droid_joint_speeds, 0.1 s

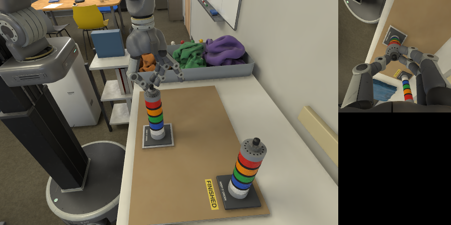R joints 18 19 -10 111 -12 58 -69, 497 -221 282, 0 0 -100, 92 39 0, 20, tips 0 -22 176, 30 18 176, 0 21 178, -30 99 174. Torso joints 844. Base. Camera 520 -766 626, 4 75 -67, 99 -10 -5

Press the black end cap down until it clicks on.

[0.00, 0.00, 0.00, 0.00, 0.00, 0.00, 0.00, 0.82, 0.000, 0.000, 0.000, 0.000, 0.000, 0.000, 0.000, 0.000, 0.000, 0.000, 0.018, -0.008, 0.000, 0.000, 0.000, 0.00]
